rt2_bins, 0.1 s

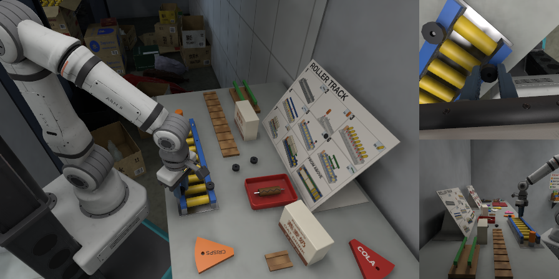R 159 -272 67, 0 0 -100, -100 -1 0, 23. Base. Camera -152 -588 683, 60 41 -69, 56 -83 -1

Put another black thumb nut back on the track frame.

0 128 128 128 128 128 89 224 128 128 128
